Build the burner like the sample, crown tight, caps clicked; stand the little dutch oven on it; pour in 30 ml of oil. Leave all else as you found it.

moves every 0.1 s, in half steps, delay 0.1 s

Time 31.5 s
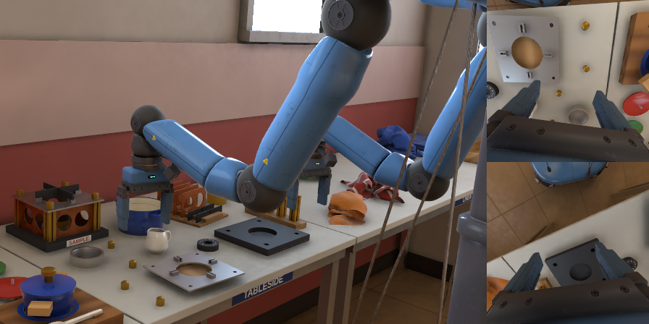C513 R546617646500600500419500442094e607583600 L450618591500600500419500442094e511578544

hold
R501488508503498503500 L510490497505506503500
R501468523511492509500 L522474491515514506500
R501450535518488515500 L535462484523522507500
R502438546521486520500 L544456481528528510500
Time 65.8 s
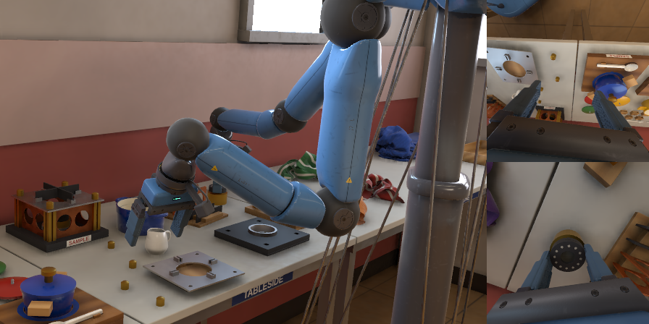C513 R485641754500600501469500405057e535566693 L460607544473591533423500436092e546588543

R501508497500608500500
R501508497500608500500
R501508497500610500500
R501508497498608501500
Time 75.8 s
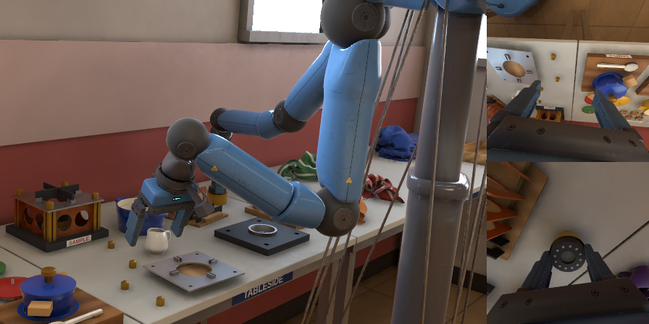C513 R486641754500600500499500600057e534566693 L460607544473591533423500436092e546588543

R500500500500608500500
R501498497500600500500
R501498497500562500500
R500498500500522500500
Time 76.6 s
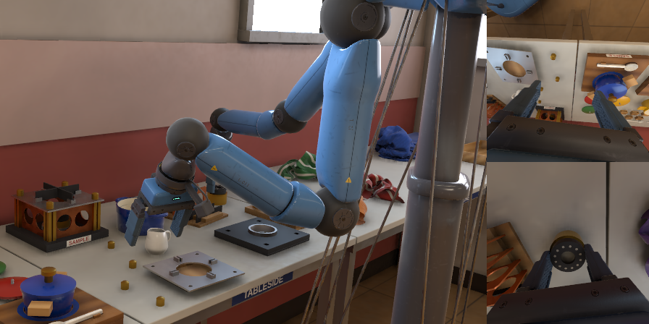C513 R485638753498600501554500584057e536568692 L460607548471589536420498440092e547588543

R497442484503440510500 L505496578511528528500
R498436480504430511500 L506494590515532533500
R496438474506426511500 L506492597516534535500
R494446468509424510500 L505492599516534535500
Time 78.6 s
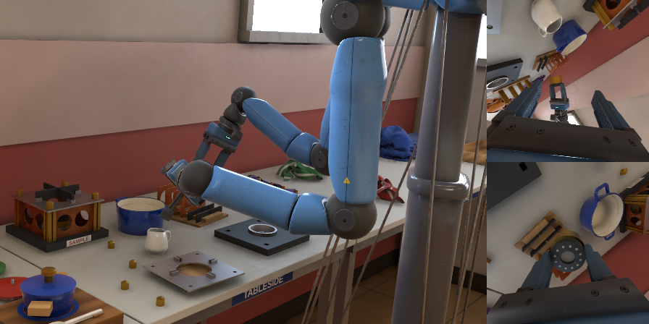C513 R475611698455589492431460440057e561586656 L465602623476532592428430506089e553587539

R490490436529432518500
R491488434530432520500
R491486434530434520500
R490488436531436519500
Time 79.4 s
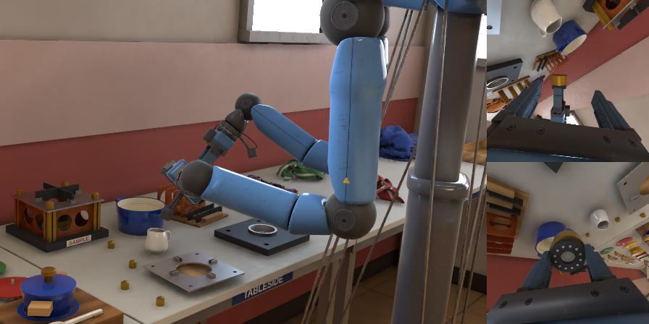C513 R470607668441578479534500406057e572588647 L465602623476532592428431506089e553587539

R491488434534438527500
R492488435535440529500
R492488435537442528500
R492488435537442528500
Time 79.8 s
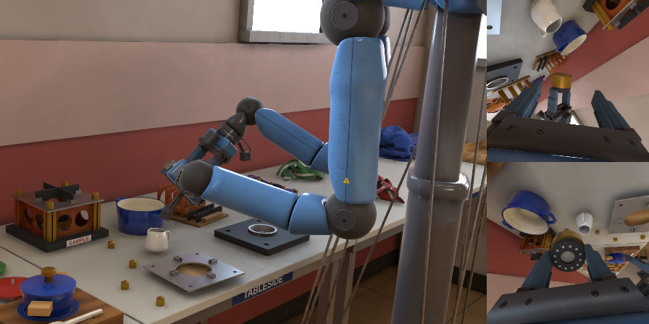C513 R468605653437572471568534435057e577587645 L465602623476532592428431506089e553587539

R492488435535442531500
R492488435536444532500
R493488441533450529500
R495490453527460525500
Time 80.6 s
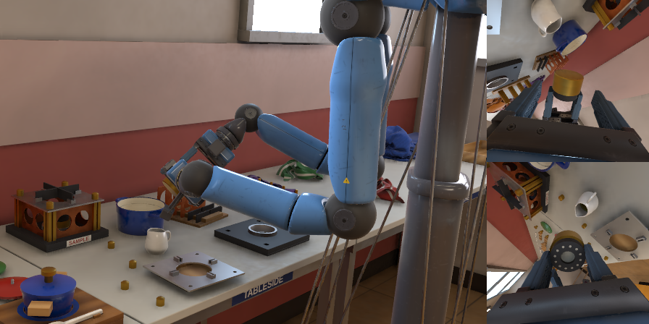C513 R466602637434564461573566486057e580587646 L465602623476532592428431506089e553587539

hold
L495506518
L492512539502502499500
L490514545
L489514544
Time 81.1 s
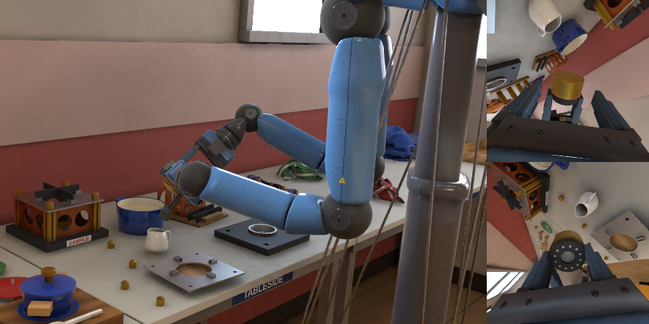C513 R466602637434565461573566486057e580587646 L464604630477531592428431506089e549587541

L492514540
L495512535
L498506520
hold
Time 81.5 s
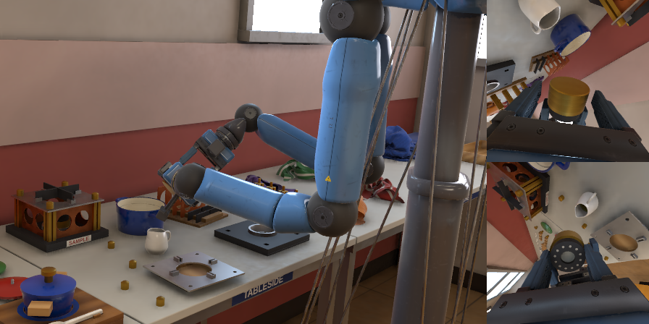C513 R466602637434565461573566486057e580587646 L462607637477531592428431506089e544588543

hold
L499500498500500500460
L500500500500500500460
L500500500501500502460
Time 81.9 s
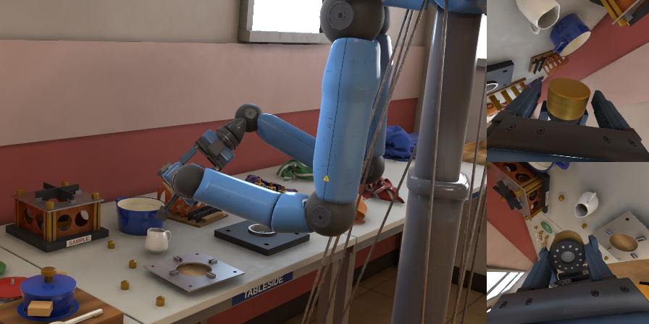C513 R466602637434565461573566486057e580587646 L462607637477531592428431506075e544588543

L502500499501500502460
L502498499500500500460
L502498499500500500490
L500498500500500500490
L500500500500500500490
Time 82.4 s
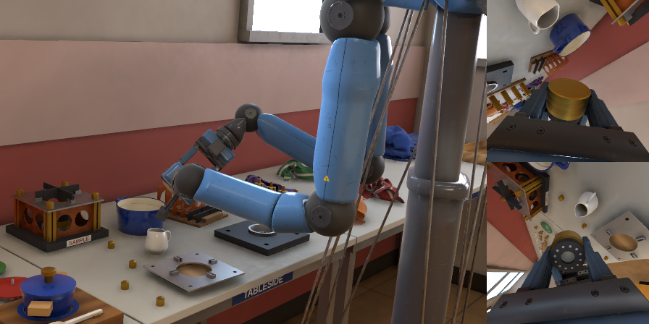C513 R466602637434565461573566486057e580587646 L462607637477531592429430506064e545588543

hold
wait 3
R502498499480520490500
R500498500459538478500
R500496500454544475500
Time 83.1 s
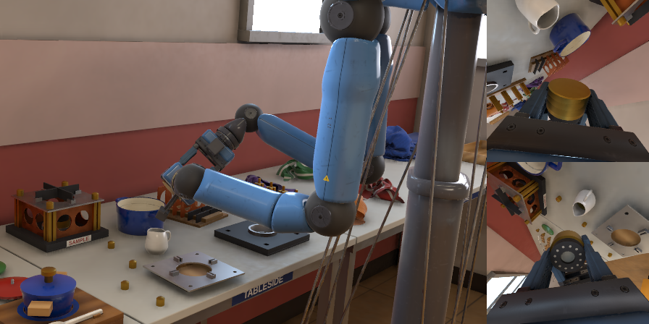C513 R466602637434564461575556466057e580587646 L462607637477531592429430506064e544588543

R500496500454544475500
R502498499453544473500
R502498499453544473500
R502498499454546475500
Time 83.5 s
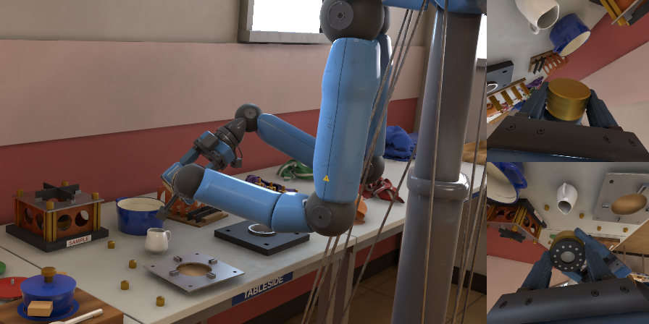C513 R466602637434564461562517423057e580587646 L462607637477531592429430506064e545588543

R500498500454546475500
R500496500453544473500
R500496500453544473500
R502498499454544475500
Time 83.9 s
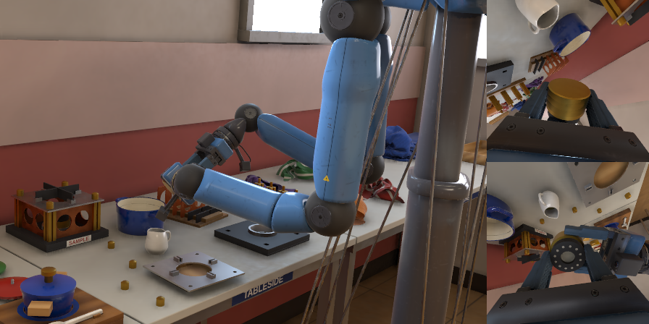C513 R466602637434565461535481408057e580587646 L462607637477531592428430506064e544588543

R502498499455544477500 L502500499
R502496499462536479500
R500496500472526484500
R500498500475522487500
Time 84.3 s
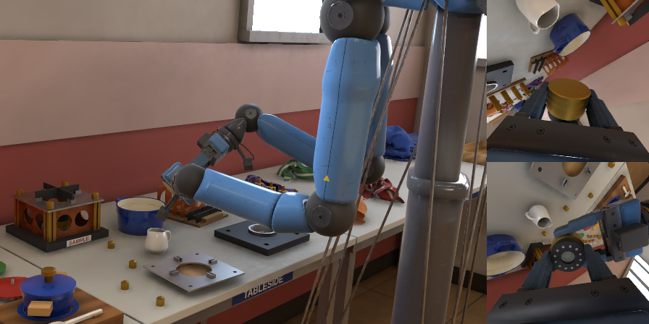C513 R466602637434564461505452412057e580587646 L462607637477531592428430505064e545588543

R500498500477522487500
R500498500477524487500 L500500500500500500500
R502496499475524487500
R502496499475522487500
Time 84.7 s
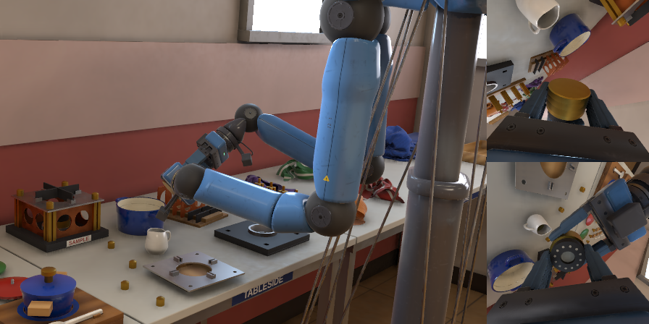C513 R466602637434564461481436426057e580587646 L462607637477531592428430506064e545588543

R502496499477522487500
R502498499477522488500
R500498500475522489500 L500500500
R500496500475522487500
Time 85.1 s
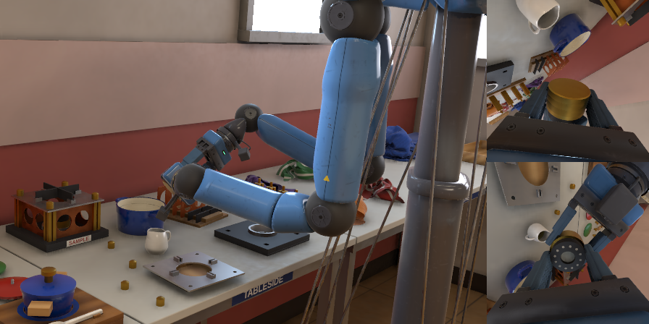C513 R466602637434564461465428441057e580587646 L462607637477532592429430506064e545588543

R503496501477524487500
R502496499477524487500
R502498499475522487500
R500498500475522489500
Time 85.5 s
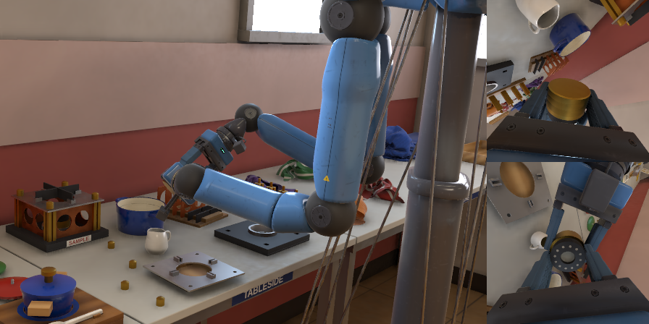C513 R466602637434564461446424466057e580587646 L462607637477532592429430506064e545588543

R500496500477522488500
R502496499477522487500
R502496499475524487500
R502498499475524487500
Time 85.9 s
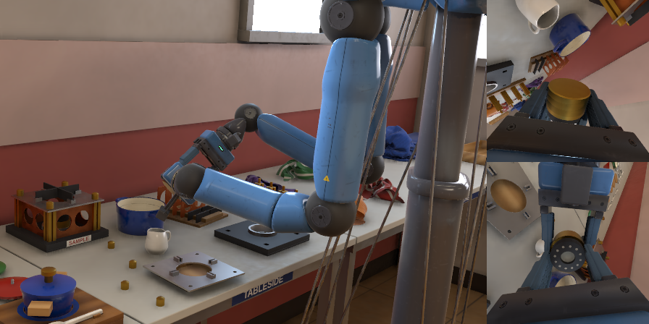C513 R466602637434565461433426490057e580587646 L462607637477531592429430506064e545588543

R502498499475522489500
R500496500477522488500
R501496502477522487500
R501496502475524487500
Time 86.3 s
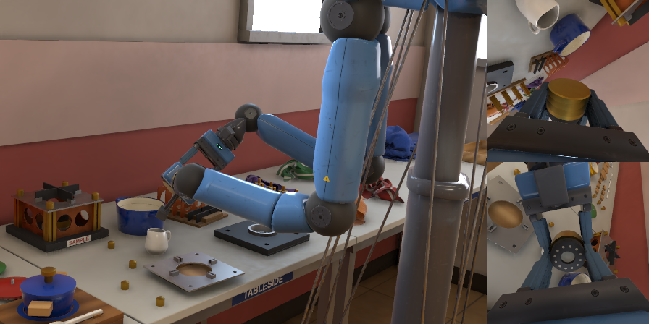C513 R466602637434565461427433512057e580587646 L462607637477532592428430506064e544588543

R502498499475524487500
R502496499475524487500
R502496499475524487500
R502496499475524487500
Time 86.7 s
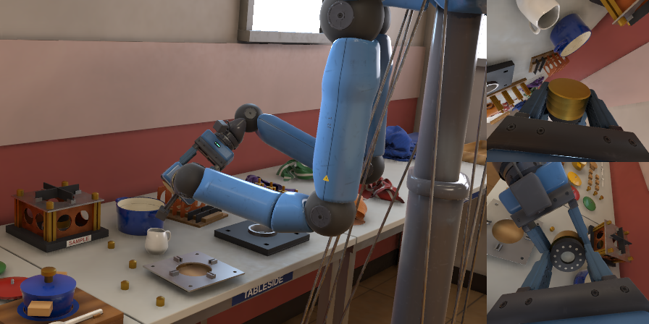C513 R466602637434565461425445536058e580587646 L462607637477532592428431507064e544588543

R501496502475524487500
R501498502472526486500
R502498499508492506500 L502500499500500500500
hold
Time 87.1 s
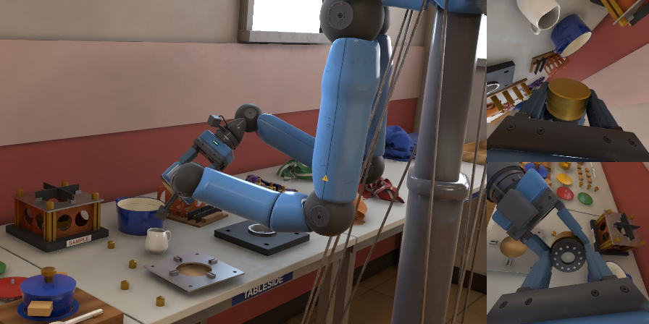C513 R466602637434564461425450543057e580587646 L462607637478532592428431507064e544588543

hold
hold
R500498500503498501500
L500498500497502499522
hold
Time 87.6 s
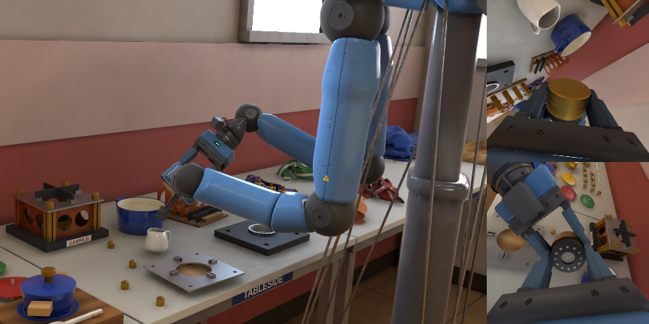C513 R466602637434564461425449542057e580587646 L462607637478533592428431507064e544588543

hold
hold
hold
L502500499500500500500
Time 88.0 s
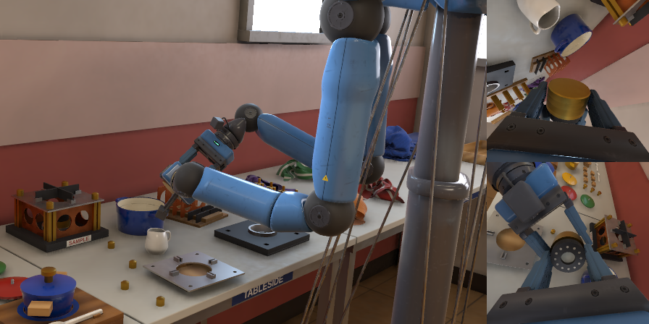C513 R466602637434565461425449542057e580587646 L462607637478533592428431508085e544588543

hold
hold
L502498493
L504492480
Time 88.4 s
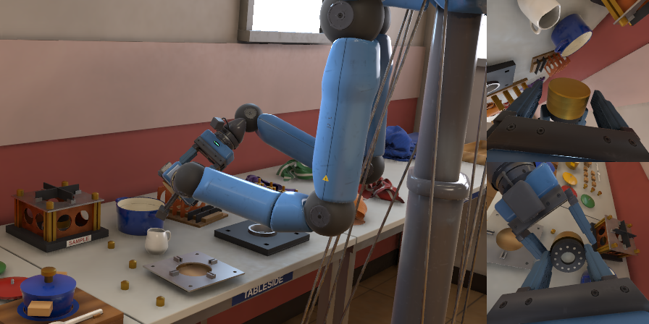C513 R466602637434565461425449541057e580587646 L462607637478533592428431508086e544588543

L508486466
L511482456
L511484456
L509486463
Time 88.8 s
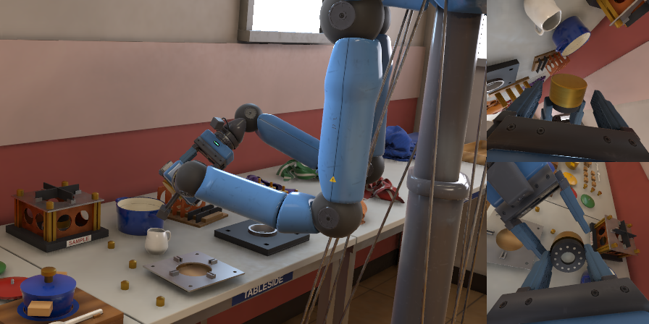C513 R466602637434565461425449542057e580587646 L464603628478533592428431508086e550587541

L506492475
hold
hold
hold
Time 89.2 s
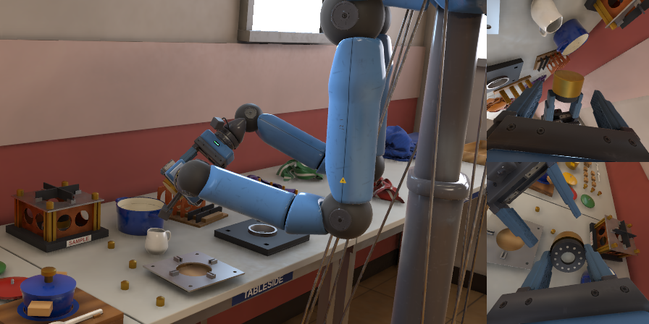C513 R466602637434565461425449542057e580587646 L465603625478533592428431508086e551587540

hold
R521510514504500492500 L503494478496494495500
R545524529511498484500 L505490456494488487500
R564534540516496478500 L502492447491484484500
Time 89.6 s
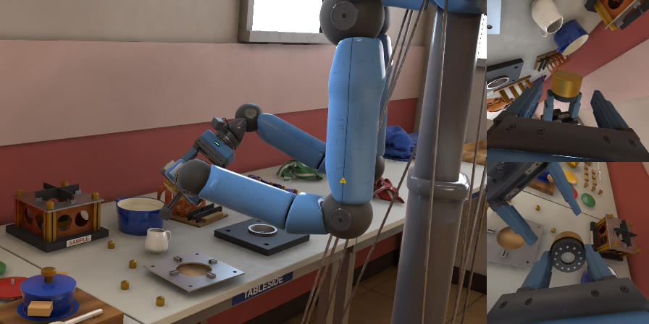C513 R469604639437568462423451540057e582587645 L465602622476535591426433507086e554587539

R574540547519496473500 L498496444489482480500
R578542552522496470500 L495500445486478477500
R579542554521496468500 L492502444482474472500
R581542554521496468500 L492504437482472470500
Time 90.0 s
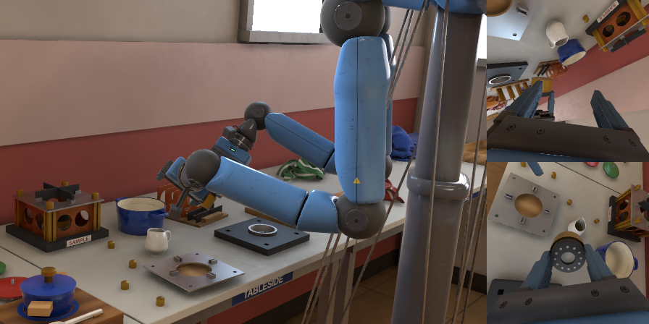C513 R488614651457586474411465530057e585586643 L465601607469550581414450498086e558586539

R581542554521494468500 L493504433484472470500
R581540556521494468500 L494502428484472470500
R581540554522496470500 L492502425482472470500
R581540554522496470500 L492502425482470470500
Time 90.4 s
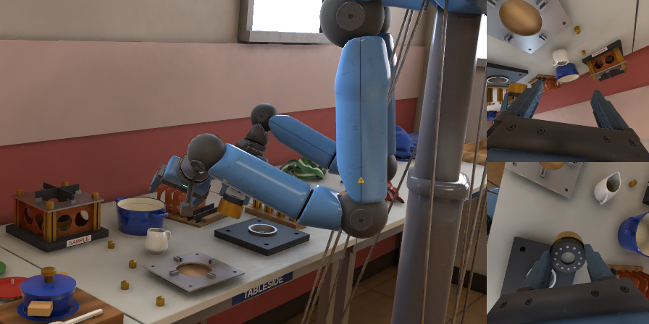C513 R505624664479597487404483522057e588586640 L463602591467567566406470483086e558587541

R578538552520496470500 L495502426482470470500
R565530544517496474500 L495504432481472468500
R548520531513496481500 L495504439482472470500
R525510517507498489500 L497506444482474472500
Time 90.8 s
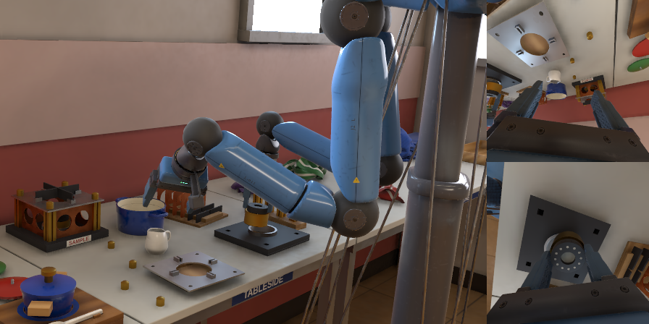C513 R519630673498600499402498518057e590585638 L462603576471582549407488465086e552587542

L498508450482476472500
R502498499 L499514458486480477500
L500518466491486484500
L500512481
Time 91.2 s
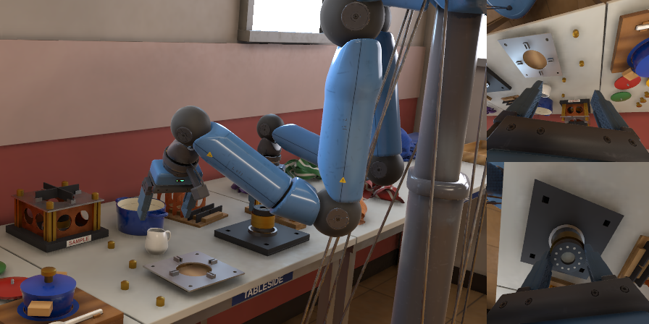C513 R520631674500600500402500518057e590585637 L462606567480591537413500451086e546588543

L500504494
hold
hold
L500498500
hold
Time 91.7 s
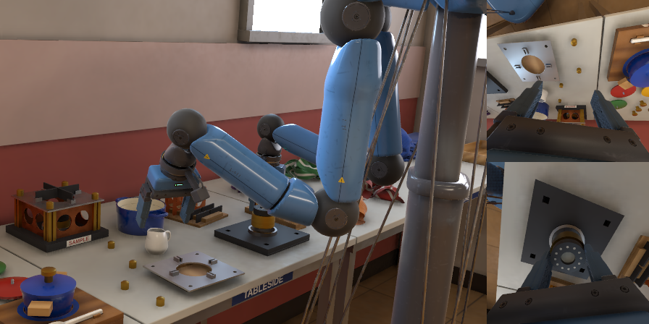C513 R520631674500600500402500518057e590585637 L462606566480591536413500451086e546588543

hold
R499500498
hold
R500498500
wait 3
R500500500
R501504497
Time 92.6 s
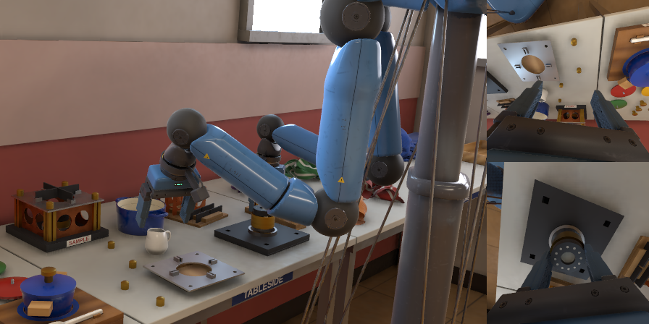C513 R520632674500600500402500518057e590585638 L462606566480591536413500451086e546588543

R501508496500502500500
R501508496
R501508497
R502508499
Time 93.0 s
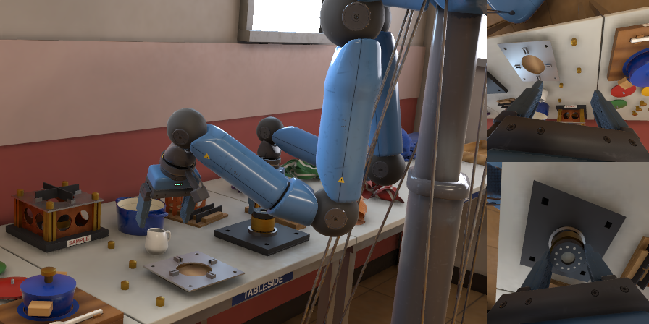C513 R520633673500600500402500519057e591585637 L462606566480591536413500451086e546588543

R500508500
R500508500
R500508500
R500510500
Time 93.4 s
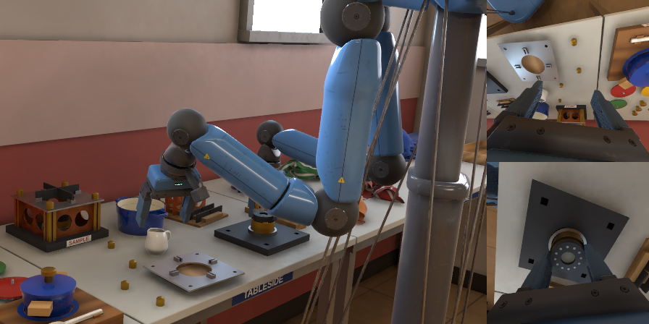C513 R520636673500600500402500519057e591585637 L462606566480591536413500451086e546588543

R500510500
R500508500
R500504500
hold
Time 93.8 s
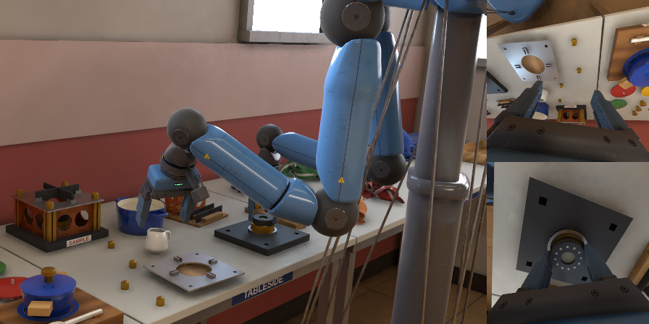C513 R520638673500600500402500519057e591585637 L462606566480591536413500451086e546588543

hold
R500502500498500501515
hold
hold
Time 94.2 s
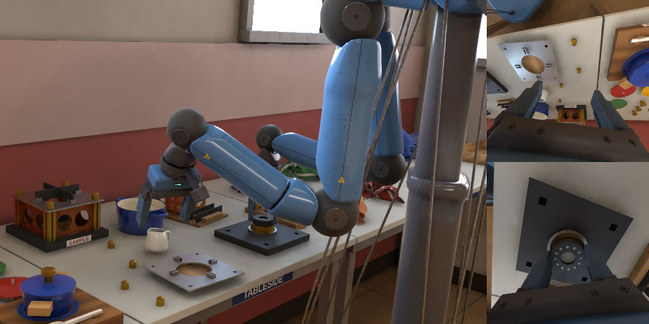C513 R520638673500600500402500519064e591585637 L462606566480591536413500451086e546588543

hold
hold
hold
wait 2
R502494499 L500496500
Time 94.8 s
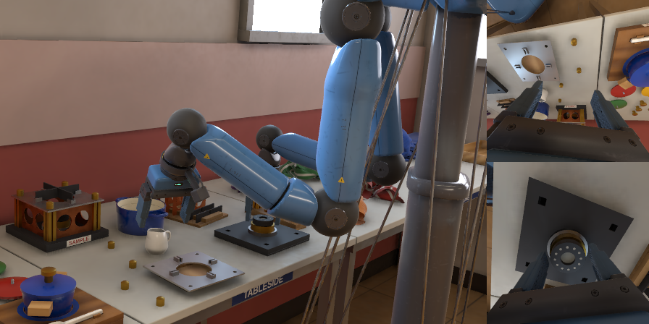C513 R520638673500600499402500519072e591585637 L462606566480591536413500451086e546588543

R500482500e502482499 L500482500e500482500
R500466500e500464500 L500466500e500464500
R500458500e500456500 L500456500e500456500
R500460500e500458500 L502458499e500458500
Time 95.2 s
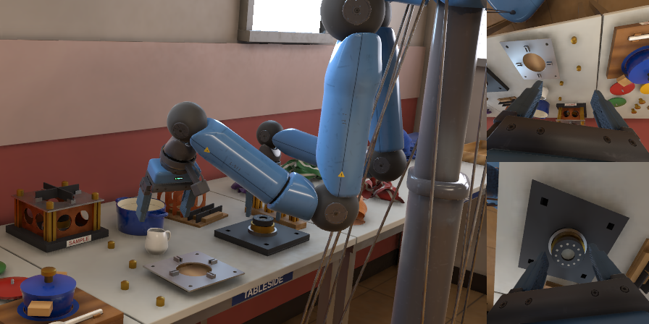C513 R520632673500600499402500519072e591579637 L462599566480591536413500451086e545581543

R500466500e500462500 L502466499e502464499
R500482500e502478499 L500484500e502478499
hold
hold
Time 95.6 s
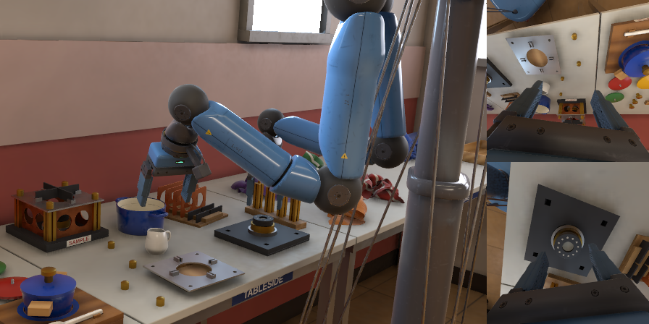C513 R520627673500600500402500519072e591573637 L462595566480591536413500451086e546576543

R500498500 L500498500
hold
hold
R492486507506496500500
R480468517513490500500
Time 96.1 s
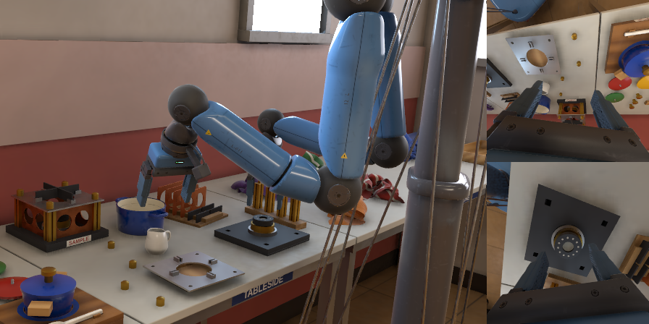C513 R519626674500600501402499517072e591574638 L462595566480591536413500451086e546576543

R467448528517484501500
R457432537523478501500
R452424541527474500500
R450422541529474499500
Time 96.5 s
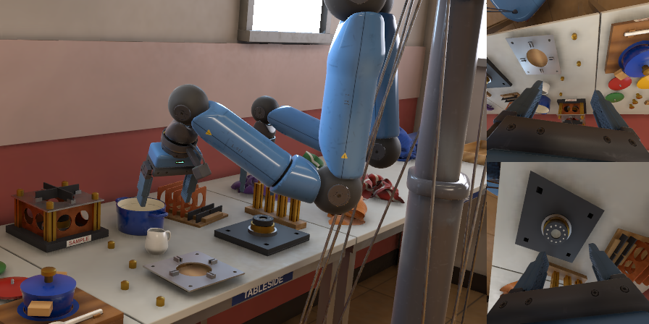C513 R511612681498598518400497501072e584575642 L462595566480591536413500451086e546576543

R452428541530474501500
R455436538530472501500
R464454531525476500500
R472472524519484500500
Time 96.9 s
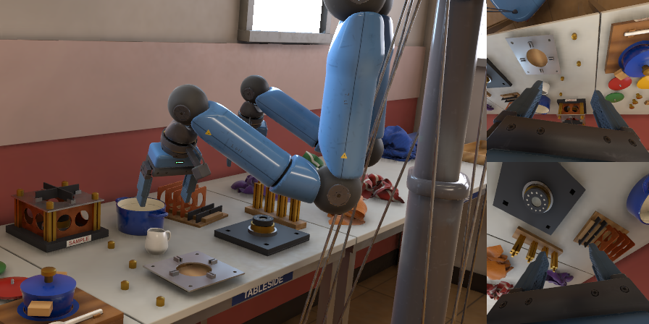C513 R502599688492593536402499483072e576576646 L462595566480591536413500451086e546576543

R485488513510492499500
hold
R498500501
hold
